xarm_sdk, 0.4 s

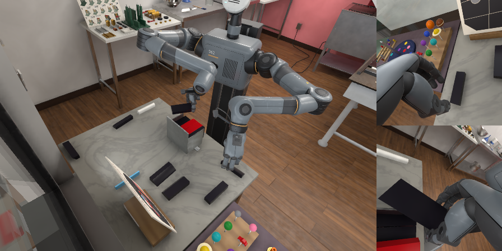R 354 -38 162, 3 4 -100, -71 -70 -5, 51, tips 17 13 124, 27 80 125, 6 81 124, -14 43 56. L 585 260 178, -9 -10 -99, -88 -47 12, 35, tips 16 -21 124, 26 -73 124, 6 -72 125, -13 -41 67. Base. Camera 1123 376 854, -63 -35 -69, -53 85 6
right.set_servo_cartesian([353.7, -38.1, 161.8, -177.1, 0.2, -45.6])
right.set_gripper_position(456)
right.move_thumb(16.9, 12.5, 123.6)
right.move_index(26.6, 80.4, 124.5)
right.move_middle(5.6, 80.5, 124.3)
right.move_ring(-13.6, 42.7, 56.3)
left.set_servo_cartesian([584.9, 259.5, 178.2, 172.8, -2.8, -61.6])
left.set_gripper_position(310)
left.move_thumb(16.3, -21.1, 123.7)
left.move_index(25.9, -72.7, 124.4)
left.move_middle(5.6, -72.4, 124.6)
left.move_ring(-13.1, -40.5, 66.5)
base.move(0.0, 0.0, 0.0)

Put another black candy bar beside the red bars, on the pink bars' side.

right.set_servo_cartesian([348.7, -32.3, 154.9, -177.2, 0.0, -28.0])
right.set_gripper_position(322)
right.move_thumb(20.1, 43.6, 117.4)
right.move_index(25.7, 64.0, 121.7)
right.move_middle(5.6, 64.3, 120.4)
right.move_ring(-13.4, 42.8, 56.4)
left.set_servo_cartesian([584.7, 259.6, 178.4, 172.8, -2.8, -61.6])
left.move_index(25.8, -72.8, 124.3)
left.move_middle(5.6, -72.9, 124.6)
left.move_ring(-13.3, -40.4, 66.0)
